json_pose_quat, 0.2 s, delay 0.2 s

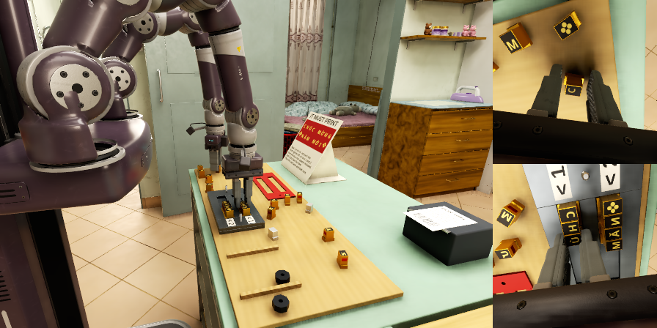R 364 -23 48, 0 -1 -100, -100 -1 0, 17. L 348 306 36, -1 0 -100, 43 90 -1, 32. Base. Camera 204 -662 375, 25 91 -32, 97 -26 0
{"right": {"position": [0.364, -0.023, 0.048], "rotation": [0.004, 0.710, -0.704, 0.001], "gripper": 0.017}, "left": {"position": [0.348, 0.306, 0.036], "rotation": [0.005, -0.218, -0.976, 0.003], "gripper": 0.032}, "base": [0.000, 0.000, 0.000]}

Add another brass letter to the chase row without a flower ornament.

{"right": {"rotation": [0.005, 0.710, -0.704, 0.001], "gripper": 0.032}, "left": {"gripper": 0.000}}
